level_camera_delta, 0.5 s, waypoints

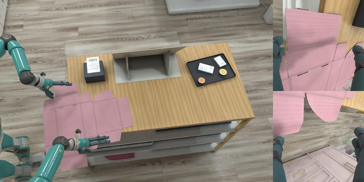R -193 1328 380, 62 76 19, 72 -65 24, 126, tips 0 -76 145, 12 74 147, -12 74 147. L -440 1337 719, 51 85 15, 81 -53 24, 126, tips 0 75 145, 12 -74 147, -12 -75 146. Base. Camera 2203, 1 88 47, 100 -1 0

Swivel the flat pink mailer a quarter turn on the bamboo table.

R518497520500500499500t500500500i500500500m500500500 L496500503500500500500t500500500i500500500m500500500 B500500500
